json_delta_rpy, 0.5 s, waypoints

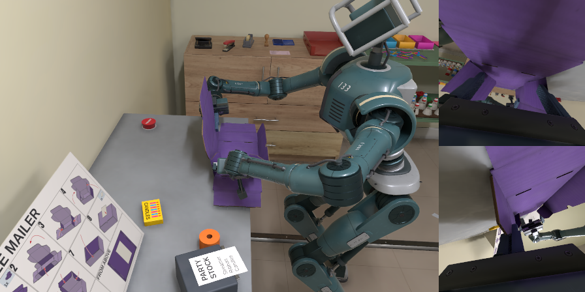R 528 -64 64, -11 89 -44, -98 -3 18, 3. L 443 153 37, 3 -76 -65, 100 4 0, 110. Base. Camera 435 1119 739, 5 -84 -54, -100 -7 1

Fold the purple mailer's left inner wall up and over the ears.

{"right": {"position": {"x": -0.9, "y": 0.5, "z": -2.1}, "rotation": {"roll": 0.2, "pitch": -0.1, "yaw": 0.3}, "grip": 0.00}, "left": {"position": {"x": 21.7, "y": 82.8, "z": 0.0}, "rotation": {"roll": 0.1, "pitch": 0.0, "yaw": 0.1}}, "base": {"forward": 0.0, "left": 0.2, "turn_left": 0.0}}
